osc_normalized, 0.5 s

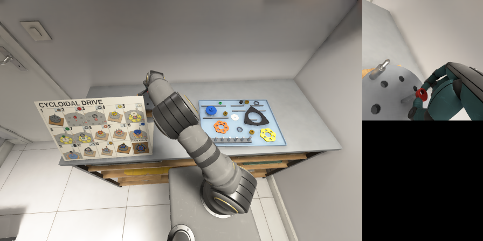R 587 265 115, 8 2 -100, 91 40 8, 8, tips 15 25 90, 15 52 92, 6 38 53. Base. Head -6 57. Camera 10 152 689, 55 -6 -83, -10 -99 0

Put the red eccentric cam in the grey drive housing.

[0.003, 0.002, -0.076, -0.028, 0.016, 0.014, 1.00, 0.000, 0.000, 0.000, 0.000, 0.000, 0.000, 0.000, 0.000, 0.000, 0.000, 0.000, 0.000, 0.000, 0.000]
